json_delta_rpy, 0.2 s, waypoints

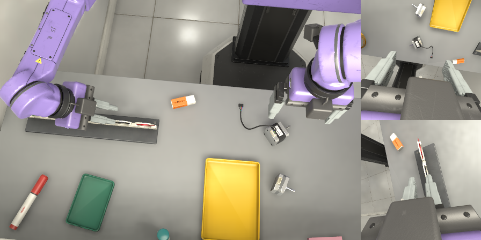R 495 -462 93, -19 58 -79, 96 -7 -28, 20. L 518 -72 254, 0 0 -100, 0 -100 0, 94. Camera 815 -271 916, -36 -3 -93, -10 100 1

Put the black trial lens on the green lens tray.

{"right": {"position": {"x": 11.0, "y": -3.5, "z": -10.4}, "rotation": {"roll": 0.3, "pitch": -1.2, "yaw": 3.9}}, "left": {"position": {"x": -0.5, "y": 0.4, "z": 0.3}}}
